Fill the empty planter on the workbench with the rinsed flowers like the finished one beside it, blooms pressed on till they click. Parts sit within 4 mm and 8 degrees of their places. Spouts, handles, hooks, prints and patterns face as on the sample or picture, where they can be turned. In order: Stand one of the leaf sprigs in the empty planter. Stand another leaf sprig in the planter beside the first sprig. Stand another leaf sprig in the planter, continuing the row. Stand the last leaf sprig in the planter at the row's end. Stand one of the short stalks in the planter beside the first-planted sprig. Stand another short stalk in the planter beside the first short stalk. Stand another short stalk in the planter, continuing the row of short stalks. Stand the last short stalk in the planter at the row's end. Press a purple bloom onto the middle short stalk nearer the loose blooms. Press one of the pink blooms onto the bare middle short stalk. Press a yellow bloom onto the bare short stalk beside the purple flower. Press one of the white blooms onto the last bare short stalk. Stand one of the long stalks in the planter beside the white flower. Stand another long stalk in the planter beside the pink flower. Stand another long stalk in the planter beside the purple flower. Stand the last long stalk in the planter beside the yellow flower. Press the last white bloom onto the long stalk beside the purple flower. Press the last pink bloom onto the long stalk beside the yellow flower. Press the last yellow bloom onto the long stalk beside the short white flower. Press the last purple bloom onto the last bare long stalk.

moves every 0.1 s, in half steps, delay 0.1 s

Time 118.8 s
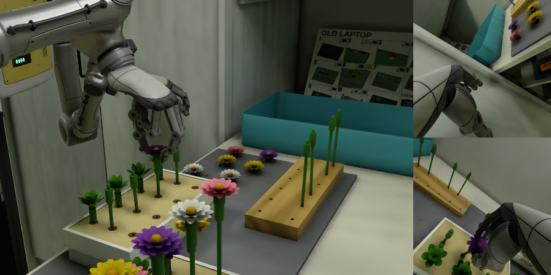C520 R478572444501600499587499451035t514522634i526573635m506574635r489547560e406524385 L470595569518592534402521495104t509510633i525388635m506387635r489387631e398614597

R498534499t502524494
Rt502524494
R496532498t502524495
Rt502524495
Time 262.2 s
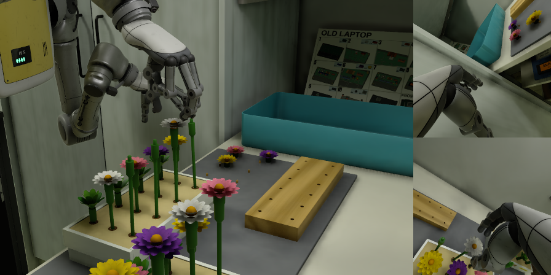C520 R486552439500600500579500439050t513518634i525584636m506584636r489544571e410503387 L470596568518592534402521495104t509510633i525388635m506387635r489387631e397613598

R520474561500498500500t500498500i500502500m500502500
R530506587
R536528601500498500500t500498500
R536536601500498500500
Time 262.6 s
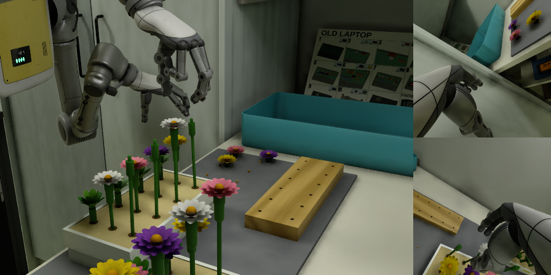C520 R491549452500600500580500440053t513516634i525586636m507586636r489544571e421502393 L470596569518592534402521495104t509510633i525388635m506387635r489387631e397613598

R533540599
R531542598500498500500e583514570
R532544597500496500500e577508573
R533546595e572514577
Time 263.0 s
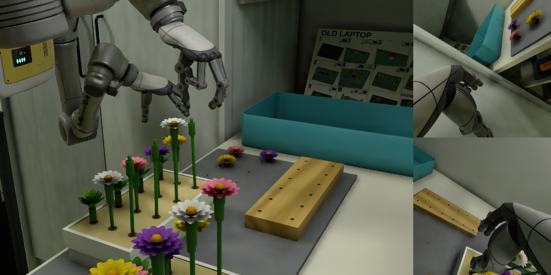C520 R499559474499600500581500441054t513516634i525586636m507586636r489544571e444507410 L470596569518592534402521495104t509510633i525388635m506387635r489387631e397614598

R533548595501498498500
R531550594501498498500
R532550592
R532552592501498498500
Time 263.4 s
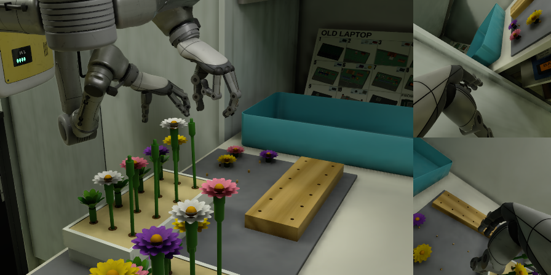C520 R506568491499600500581500442054t513516634i525586636m507586636r489544571e454512423 L470596569518592534402521495104t509510633i525388635m506387635r489387631e397613598

R530552591501496498500
R530554591
R530556589501498498500e530544587
R530558584501498498500e524546586
